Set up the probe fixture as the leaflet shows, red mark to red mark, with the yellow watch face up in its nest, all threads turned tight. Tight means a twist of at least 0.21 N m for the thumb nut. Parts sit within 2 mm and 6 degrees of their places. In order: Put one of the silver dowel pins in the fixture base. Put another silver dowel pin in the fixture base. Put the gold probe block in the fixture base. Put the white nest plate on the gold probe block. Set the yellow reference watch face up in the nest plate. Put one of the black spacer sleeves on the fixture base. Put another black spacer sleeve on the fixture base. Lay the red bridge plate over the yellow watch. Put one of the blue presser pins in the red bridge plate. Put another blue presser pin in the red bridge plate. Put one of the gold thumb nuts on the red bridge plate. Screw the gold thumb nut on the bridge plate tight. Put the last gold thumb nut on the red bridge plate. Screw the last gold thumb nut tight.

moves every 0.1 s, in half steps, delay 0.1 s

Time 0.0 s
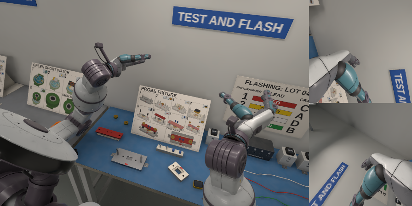C537 R579586384501490599600494499119t521486652i530630654m506630655e568704303 L491588460594489532525458413119t521513652i530370654m506370654e401682447

hold
Ri499500500m500498500
Ri497500500m500476498
Ri494500500m501446482
Ri493500499m502433454
Rm502450448
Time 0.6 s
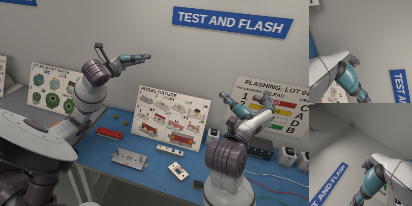C537 R579586384501490599600494499110t521486652i527630653m506604651e568704303 L491588460594489533525458413119t521513652i530370654m506370654e401682447

Rm502478462
hold
Rm501498492
Rm500499494
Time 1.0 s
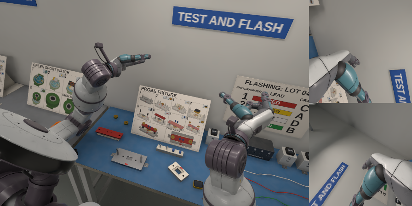C537 R579586384501490599600494499083t521486652i522625654m508555598e568704303 L491588460594489533525458413119t521513652i530370654m506370654e401682447

Li499500500m500502500
Li497500500m500524498
Li494500500m500554482
Li493500499m502567454
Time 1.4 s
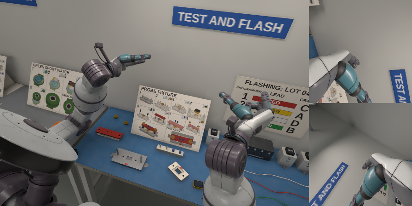C537 R579586384501490599600494499083t521486652i522625654m508554593e568704303 L491588460594489533525458413116t521514652i528371654m506384654e401682447

Lm503549448
Lm502522462
hold
Lm500502492
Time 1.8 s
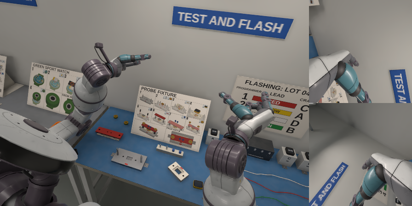C537 R579586384501489599600494499083t521486652i522625654m508554593e568704303 L491588460594489533525458413084t521514652i522374654m508444602e401682447

Ri499499500 Li499501500m500501494
Rt500503501i499496500 Lt500497501i499504500
Rt500507501i500493500 Lt500493501i500507500
Rt500510501i500493499 Lt500490501i500507499
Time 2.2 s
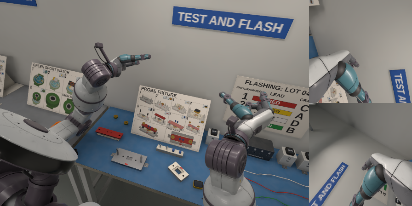C537 R579586384501490599600494499079t522488652i521619656m508554593e568704303 L491588460594489533525458413079t522512652i521381656m508446593e401682447

Rt500511501i500493499 Lt500489501i500507499
Rt500510500i500493499 Lt500490500i500507499
Rt500511500i500492500 Lt500489500i500508500
Rt500511500i500490500 Lt500489500i500510500
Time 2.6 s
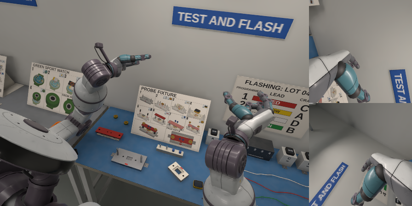C537 R579586384501490599600494499061t522501653i522611655m508554593e568704303 L491588460594489533525458413061t522499653i522389655m508446593e401682447

Rt500511500i500489500 Lt500489500i500511500
Rt500511500i500489500 Lt500489500i500511500
Rt500510500i500489500 Lt500490500i500511500
Rt500510500i501489500 Lt500490500i501511500
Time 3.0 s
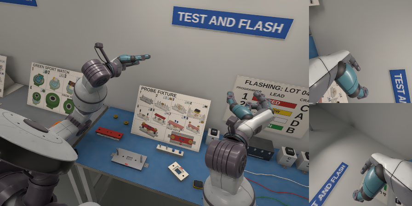C537 R579586384501490599600494499043t522513653i522599655m508554593e568704303 L491588460594489533525458413043t522487653i522401655m508446593e401682447

Rt500509500i501489500 Lt500491500i501511500
Rt500510500i501489500 Lt500490500i501512500
Rt500510500i501490500 Lt500490500i501510500
Rt500510500i501495500 Lt500490500i501505500
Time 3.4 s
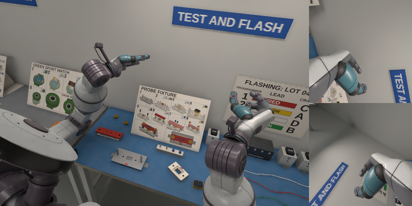C537 R579586384501490599600494499023t522526653i523584655m508554593e568704303 L491588460594489533525458413023t522474653i523416655m508446593e401682447

Ri500499500 Li500501500
Rt500507498i501491498m500501498 Lt500493498i501509498m500500499
Rt500501500i500498500m500501500 Lt500499500i500502500m500499500
Rt500502500 Lt500498500
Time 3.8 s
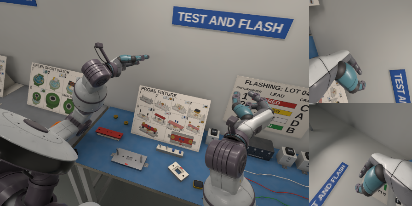C537 R579586384501490599600494499010t522535653i524577654m508554592e568704303 L491588460594489533525458413010t522465653i524423654m508446592e401682447

Rt500505499i500497499m500499500 Lt500495499i500503499m500500499
Rt501518495i502484495m500500496 Lt501482495i502516495m500500496
Rt500501500i500502500m500500501 Lt500499500i500498500m500500501
Rt500503500i500498500m500500499 Lt500497500i500501500m501500500
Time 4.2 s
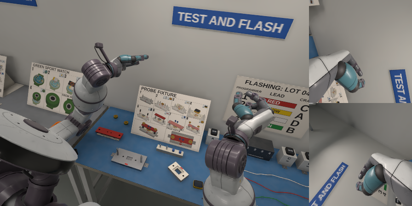C537 R579586384501490599600494499001t522541652i524572653m508554591e568704303 L491588460594489533525458413002t522459652i524428653m508446591e401682447

Rt499491503i498511503m500500502 Lt499509503i498489503m500500502
Rm500500501 Lm500500501
hold
hold
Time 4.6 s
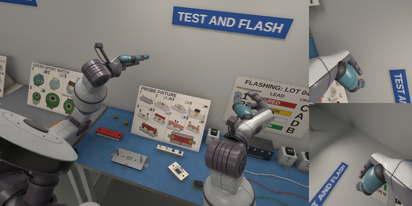C537 R579586384501490599600494499007t521538653i523578655m508554592e568704303 L491588460594489533525458413008t521462653i523422655m508446593e401682447

R500496500 L500494500e514504493
R499486497e493492519 L499486497e541512477
R499474497e486484531 L499474497e560510466
R499464497e483474532 L501464498e563500458
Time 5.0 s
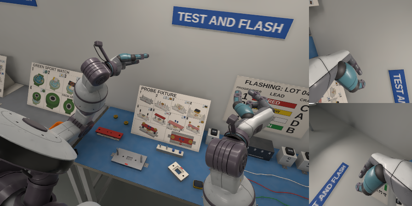C537 R579583384501489599600494499009t521537653i523579655m508554593e567703305 L491586459594489532525458413009t521463653i523421655m508446593e405683446

R499452497e485464528 L501454498e562488456
R499444497e486454531 L499446497e562478456
R498440499e488450530 L501442498e560468459
R500446500e489452524 L502446501e550466463
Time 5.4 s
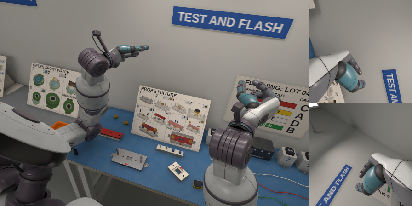C537 R578573383500489599600494499009t521537653i523579655m508554593e564696312 L491575459594489532525458413009t521463653i523421655m508446593e418680437

R500452500e488458517 L502452501501498498500e537468468
R500454500500500500500e488458517 L500452500e534466469
R500456500e489462515 L500456500e529468471
R500456500e489462515 L501456498500500500500e528466473
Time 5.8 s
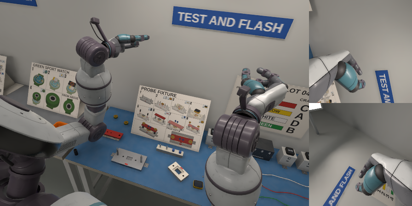C537 R578562383500489599600494499009t521537653i523579655m508554593e562686316 L491564459594488532525458413009t521463653i523421655m508446593e427673430

R500456500e489460515 L500458500e528464473
R500454500e488458517 L500454500e529462471
R500452500e488458517 L500454500e529460469
R500454500e486458516 L500456500e528462469
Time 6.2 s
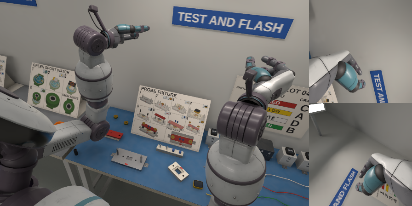C537 R578554383500489599600494499009t521537653i523579655m508554593e560677319 L491556459594488532525458413009t521463653i523421655m508446593e433665424

R500454500e486458516 L500452500e531460466
R500456500e484460515 L500456500e529460465
R500456500e482460516 L501456498e531460461
R501460503e476462518 L502460501e533462456
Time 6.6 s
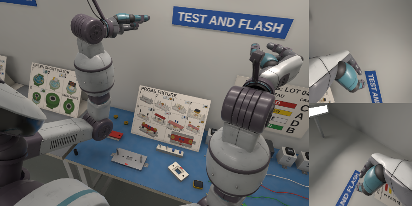C537 R578543383500489599600494499009t521537653i523579655m508554593e557667323 L491545459594488532525458413009t521463653i523421655m508446593e439656417

R501466503e473468516 L502466501e534466450
R501480503e470480513 L503480503e531476446
R503492503e475492515 L503494503e533488451
R503500503e487500514 L503504503e528496467
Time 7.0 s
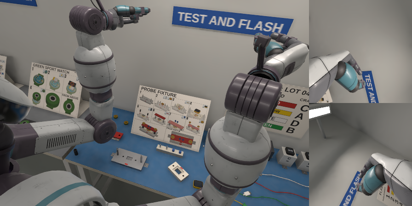C537 R579537384500489599600494499009t521537653i523579655m508554593e552661326 L491539459594488532525458413009t521463653i523421655m508446593e445649407

Re496500509
L502496501500500500500
R498496499
hold
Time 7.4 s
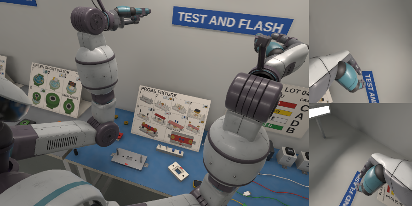C537 R579538384501489599600494499009t521537653i523579655m508554593e550661328 L492540460594489532525458413009t521463653i523421655m508446593e449649402

R498498499 L499510497501502503500e481510513
L502536495505506509500e442534535
L504568495509514515500e398558555
L504592495511520520500e362570562
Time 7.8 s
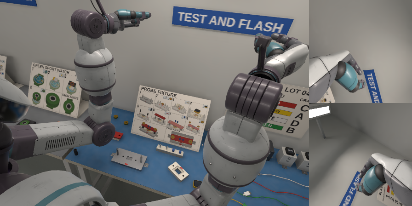C537 R579538384501489599600494499009t521537653i523579655m508554593e550661328 L492545458595492530524461411009t521463653i523421655m508446593e444652405

L505604494512524523500e337568564
L507610490513526524500e321556559
L508612486513526524500e315542554
L508612486513526526500e337532535
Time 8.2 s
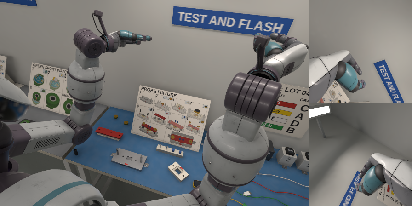C537 R579538384500489599600494499009t521537653i523579655m508554593e550661328 L494565457599503517517471406009t521463653i523421655m508446593e412665418

L508614486513526526500e375536509
L510614487513526526500e406540490
L512614488513526526500e420538483
L511610490513526524500e424530483
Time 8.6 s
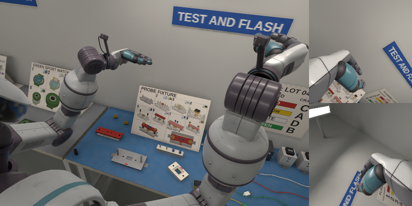C537 R579538384500489599600494499009t521537653i523579655m508554593e550661328 L496592453597522499503483401009t521463653i523421655m508446593e386673421

L511612490513526524500e428526485
L512612488513524524500e434520485
L512610488513524526500
L512610488513524526500
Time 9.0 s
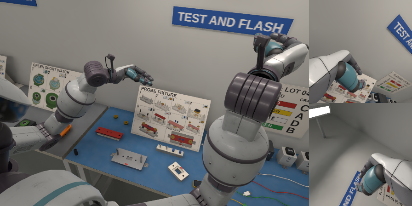C537 R579537384500489599600494499009t521537653i523579655m508554593e550661328 L499616450591539486488492401009t521463653i523421655m508446593e371679418

L514612489511524525500
L515612487512524523500e456504495
L515612487513524524500
L513610486513524524500
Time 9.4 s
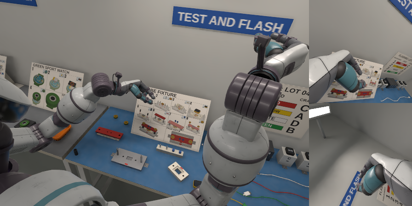C537 R579538384501489599600494499009t521537653i523579655m508554593e550661328 L501640447579556476472497404009t521463653i523421655m508446593e361680416

L515610487513524524500
L515612487513524524500
L515610487513522524500e489494504
L515610487513522524500e496492505
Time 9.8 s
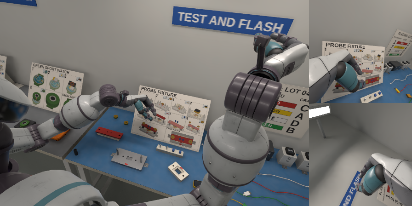C537 R579537384501489599600494499009t521537653i523579655m508554593e550661328 L503664443563571470456501410009t521463653i523421655m508446593e357680416

L514596489510520522500
L509574489508516517500
L506544492507510510500
L503520497
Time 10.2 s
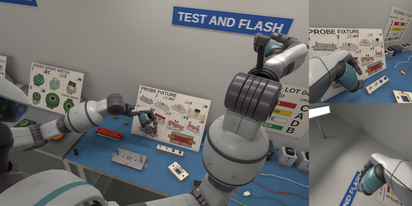C537 R579537384501489599600494499009t521537653i523579655m508554593e550661328 L505683441549581468445500417009t521463653i523421655m508446593e357680416

hold
hold
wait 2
L509516491497500501500
L518534480
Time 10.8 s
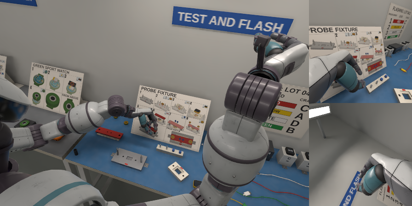C537 R579537384501489599600494499009t521537653i523579655m508554593e550661328 L505685441548582468444501417009t521463653i523421655m508446593e357680416

L529552471
L534558469
L534556469
L528548478e516518483
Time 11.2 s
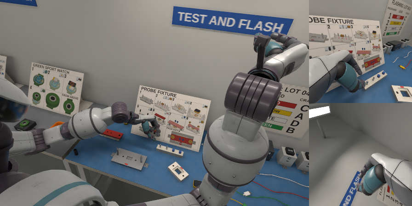C537 R579537384501489599600494499009t521537653i523579655m508554593e550661328 L510692436547582467444499417009t521463653i523421655m508446593e361684412

L520536485
L513524491
L506512496
L503506499
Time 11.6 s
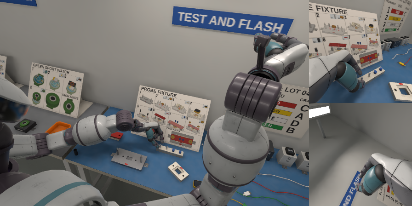C537 R579537384501489599600494499009t521537653i523579655m508554593e550661328 L515702432548582467444499417009t521463653i523421655m508446593e364687409

hold
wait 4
Lt500496500i500503500
Lt500494500i500504500
Li500504500
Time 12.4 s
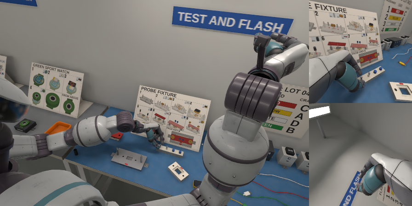C537 R579537384501489599600494499009t521537653i523579655m508554593e550661328 L516703432548582467444500417008t521462653i523422655m508446593e364688409

Lt500495500i500505500
Lt500495500i501505500
Lt500495500i501505500
Lt500495500i501505500
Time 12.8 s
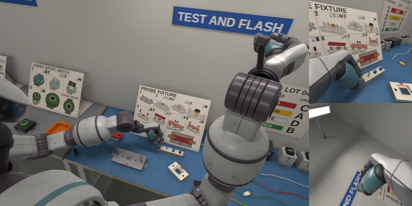C537 R579537384501489599600494499009t521537653i523579655m508554593e550661328 L516703432548582467444500417000t521456653i524428655m508446593e364688409

Lt500498499i500502499
Lt500496498i500504498m500500497
Lm500501496
L500496500t501494499i501506499
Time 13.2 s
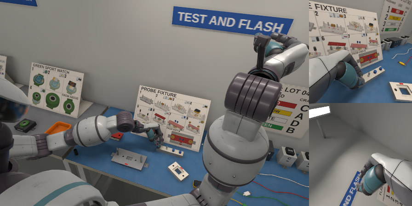C537 R579537384501489599600494499009t521537653i523579655m508554593e550661328 L516703432548582467444500417000t521454653i524429655m508446592e364688409

L501488498t501494499m500500496
L500478500m500500496
L500472500
L493460497m500500497
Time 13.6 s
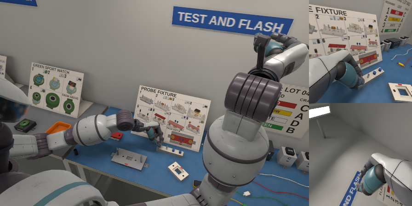C537 R579537384501489599600494499009t521537653i523579655m508554593e550661328 L516699432548582468444500417000t521454654i524430655m508446586e364687409

L482448487
L463438474m500499498
L446438464
L430450455e443488505
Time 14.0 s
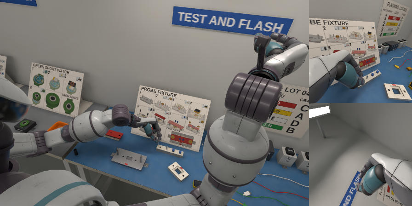C537 R579537384501489599600494499009t521537653i523579655m508554593e550661328 L512690429548582468444500417000t521454654i524430655m508446584e362686411

L420474448
L418502445
L419528445499502502500
L429548452
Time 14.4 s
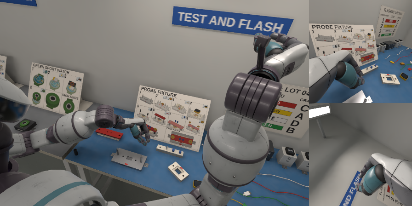C537 R579537384500489599600494499009t521537653i523579655m508554593e550661328 L494684418548582468445500417000t521454654i524430655m508445584e348685409

L443566461e424508459
L460568473
L477556487
L492536494
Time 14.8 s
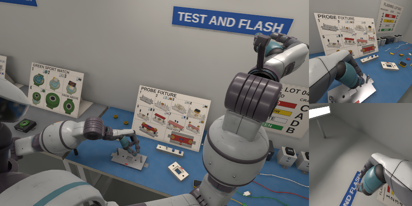C537 R579537384500489599600494499009t521537653i523579655m508554593e550661328 L483697410547582468444500417000t521454654i524430655m508445584e333687401

L498518499499500502500
hold
L500502500
hold
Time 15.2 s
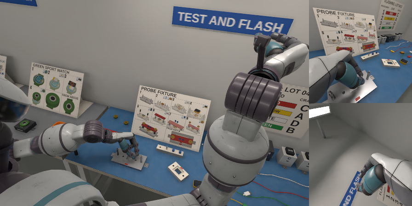C537 R579537384501489599600494499009t521537653i523579655m508554593e550661328 L482700410547582467444499417000t521454654i524430655m508445584e331688399

hold
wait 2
L501504498499500497500
L502508496
L502510496501500498500
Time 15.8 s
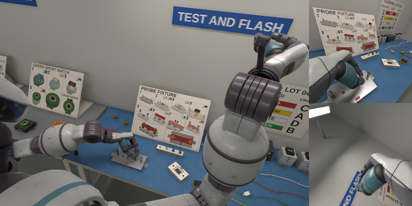C537 R579537384501489599600494499009t521537653i523579655m508554593e550661328 L482700410547582467444499417000t521454654i524430655m508445584e330688398

L501506498
L500506500
L500506500
L500506500
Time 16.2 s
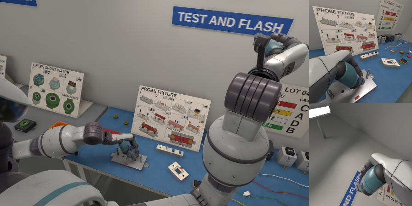C537 R579537384501489599600494499009t521537653i523579655m508554593e550661328 L483702410548581467444500417000t521454654i524430655m508445584e330689397

L500504500
L500502500
L500502500
L500502500
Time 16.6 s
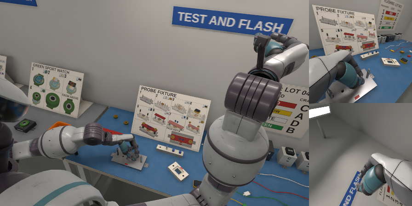C537 R579537384501489599600494499009t521537653i523579655m508554593e550661328 L483703410548581467444500417000t521454654i524430655m508445584e330689397

hold
hold
R495522506495496502500 L500506500t502496499i501504499
R488548512488492501500 L500510500t500499500i500501500
R481574518484486501500 L500510500t500501500i500499500
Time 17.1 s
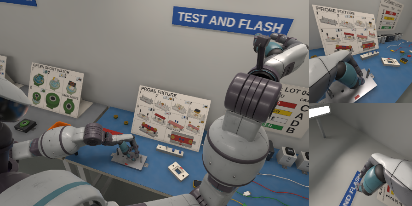C537 R579538384500490599600494499009t521537653i523579655m508554593e550662327 L483703410548581467444500417000t521454654i524430655m508445584e330689397

R477588520480482500500
R476598524478482501500 Lt500501500i500499500
R476598524478482501500 L500496500t500501500i500499500
R474598523478480501500 L491478505498498499500t500503500i499497500
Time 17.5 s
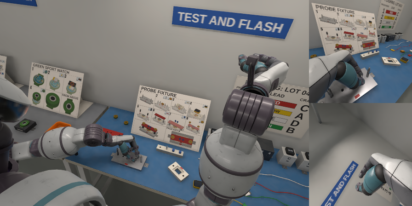C537 R574554388490502600599495510009t521537653i523579655m508554593e545672321 L483705410548581467444500417000t521455654i524428656m508445584e329690396

R474598523478480501500 L478458510497498497500t500506499i499494499m500500502
R475598526478480499500 L448452518497494492500t500506499m500502504e442468506
R475598526479480497500 L420456525494488489500t500504500m500502505e407456491
R473596525478480494500 L401462529491486485500m500502505
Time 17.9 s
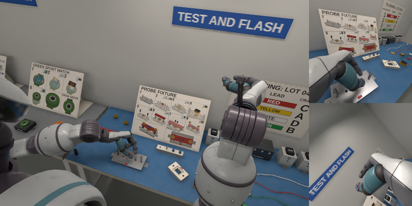C537 R568578394476518595597499525009t521537653i523579655m508554593e540682312 L478698412551580467446500416005t521460653i524424655m508446586e324686397

R471594524479480493500 L395464531490486484500m500500503
R473598525479480493500 L395468531490484484500m500500503
R475600526479480493500 L397468532492484483500m500499502
R475600526480482491500 L398468530492484483500m500499502e382408459
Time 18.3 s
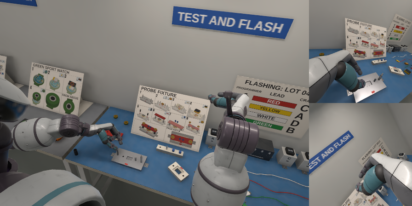C537 R562597398465531588593499537009t521537653i523579655m508554593e534689303 L460691418561573468454500411007t521462654i523422655m509447590e300674391

R474598528482482492500 L401470529492484483500e392400462
R472596527483480490500 L418474524495488487500m500499501
R472598527481480489500 L443484518496492489500
R474600528482480487500 L472492509
